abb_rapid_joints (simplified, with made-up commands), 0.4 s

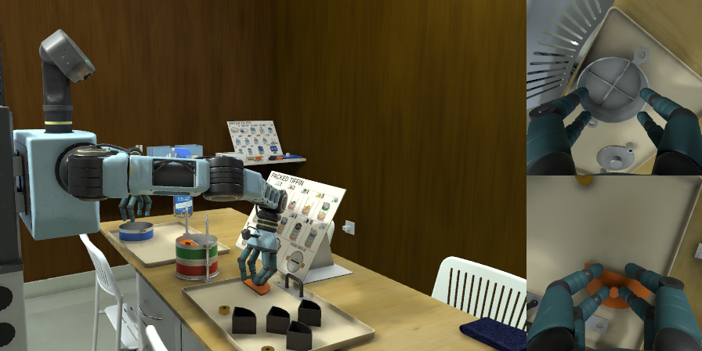R joints 88 22 -111 62 -74 88 111, 504 -179 37, -33 -10 -94, -28 96 0, 26, tips 19 -21 131, 19 21 131, -19 13 132, -19 -14 132. L joints 101 93 -110 106 -93 82 47, 386 468 93, 0 0 -100, 84 54 0, 66, tips 19 41 131, 19 -41 131, -19 -41 131, -19 41 131. Torso joints 628. Base. Camera -167 -1255 524, 54 83 -16, 84 -54 1
T_ROB_R: MoveAbsJ [88.0,22.2,-111.3,62.2,-73.8,88.1,110.9], v10, fine, tool0;
T_ROB_R: g_MoveTo 26.2;
T_ROB_R: Set_thumb [18.5,-21.0,130.6];
T_ROB_R: Set_index [18.6,21.4,130.8];
T_ROB_R: Set_middle [-18.6,13.4,131.6];
T_ROB_R: Set_ring [-18.6,-13.9,131.9];
T_ROB_L: MoveAbsJ [101.1,92.9,-109.7,106.4,-93.0,81.7,46.5], v10, fine, tool0;
T_ROB_L: g_MoveTo 65.5;
T_ROB_L: Set_thumb [18.5,40.8,130.8];
T_ROB_L: Set_index [18.6,-41.0,131.3];
T_ROB_L: Set_middle [-18.6,-40.8,131.2];
T_ROB_L: Set_ring [-18.6,40.9,131.3];
Set_torso [628.3];
Set_base [0.0,0.0,0.0];

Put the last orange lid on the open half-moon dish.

T_ROB_R: MoveAbsJ [90.6,23.5,-110.5,64.5,-73.0,90.3,111.9], v30, fine, tool0;
T_ROB_R: g_MoveTo 26.7;
T_ROB_R: Set_thumb [18.5,-21.2,130.7];
T_ROB_R: Set_index [18.6,21.7,130.6];
T_ROB_R: Set_middle [-18.6,1.2,127.9];
T_ROB_R: Set_ring [-18.6,-2.6,128.2];
T_ROB_L: g_MoveTo 66.1;
T_ROB_L: Set_thumb [18.5,41.0,130.8];
T_ROB_L: Set_index [18.6,-41.4,131.2];
T_ROB_L: Set_middle [-18.6,-40.3,131.1];
T_ROB_L: Set_ring [-18.6,41.5,131.2];
Set_base [-0.2,0.0,0.0];
